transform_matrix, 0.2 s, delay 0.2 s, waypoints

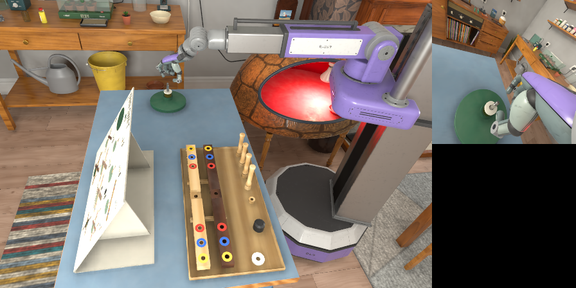R 824 176 112, 4 9 -100, 96 -28 2, 22, tips 17 19 106, 17 77 106, 7 36 85, -9 31 76, -18 31 68. Camera 427 1177 730, 13 -73 -67, -97 -24 8
matrix: 0.282 0.958 0.045 0.824 0.955 -0.285 0.089 0.176 0.098 0.018 -0.995 0.112; gripper: 0.022; thumb: 0.017 0.019 0.106; index: 0.017 0.077 0.106; middle: 0.007 0.036 0.085; ring: -0.009 0.031 0.076; little: -0.018 0.031 0.068

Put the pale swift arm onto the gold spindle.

matrix: 0.282 0.958 0.044 0.825 0.955 -0.285 0.088 0.176 0.097 0.017 -0.995 0.112; gripper: 0.024; thumb: 0.017 0.017 0.109; index: 0.016 0.081 0.110; middle: 0.006 0.039 0.091; ring: -0.009 0.032 0.077; little: -0.017 0.032 0.070
